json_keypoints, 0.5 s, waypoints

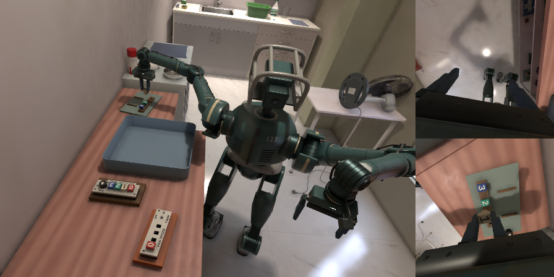R -114 -727 934, -1 -1 -100, 21 -98 1, 26. L 418 271 1045, 0 0 -100, 0 -100 0, 110. Base. Camera 932 85 1630, -74 -27 -62, -42 90 12
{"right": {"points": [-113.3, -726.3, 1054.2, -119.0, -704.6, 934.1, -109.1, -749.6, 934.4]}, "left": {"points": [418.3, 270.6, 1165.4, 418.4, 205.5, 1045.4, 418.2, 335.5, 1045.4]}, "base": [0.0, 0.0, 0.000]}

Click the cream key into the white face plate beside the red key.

{"right": {"points": [77.0, -673.5, 1054.6, 73.2, -656.6, 934.5, 81.2, -691.7, 934.7]}, "left": {"points": [418.4, 270.4, 1165.3, 418.5, 205.4, 1045.4, 418.3, 335.4, 1045.3]}, "base": [-0.2, -0.1, 0.000]}
